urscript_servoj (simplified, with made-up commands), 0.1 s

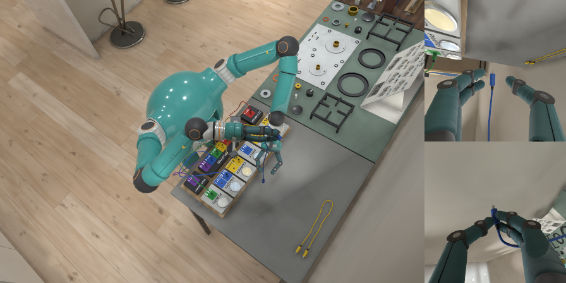R joints 130 61 -50 88 81 -53 -131, 563 -18 619, 75 66 -11, -27 16 -95, 3, tips 0 -10 144, 12 8 146, -12 10 146. L joints 143 64 -139 125 -50 -13 71, 493 41 129, 43 -72 -55, 86 51 -1, 35, tips 0 27 145, 12 -25 147, -12 -26 147. Torso joints 441. Base. Camera 864 -399 1475, -43 24 -87, 68 72 -13
right: servoj([2.2616, 1.0700, -0.8779, 1.5364, 1.4143, -0.9274, -2.2879])
right: rq_move(250)
right: set_thumb([0.000, -0.010, 0.144])
right: set_index([0.012, 0.008, 0.146])
right: set_middle([-0.012, 0.010, 0.146])
left: servoj([2.4972, 1.1227, -2.4314, 2.1879, -0.8652, -0.2327, 1.2314])
left: rq_move(184)
left: set_thumb([0.000, 0.027, 0.145])
left: set_index([0.012, -0.025, 0.147])
left: set_middle([-0.012, -0.026, 0.147])
set_torso([0.441])
set_base([0.000, 0.000, 0.0000])

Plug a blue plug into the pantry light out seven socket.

right: rq_move(255)
right: set_thumb([0.000, 0.005, 0.137])
right: set_index([0.012, -0.002, 0.141])
right: set_middle([-0.012, -0.003, 0.140])
left: servoj([2.4957, 1.0404, -2.3854, 2.1273, -0.8077, -0.2087, 1.2601])
left: rq_move(203)
left: set_thumb([0.000, 0.022, 0.145])
left: set_index([0.012, -0.020, 0.147])
left: set_middle([-0.012, -0.021, 0.147])
set_base([0.000, 0.000, -0.0002])
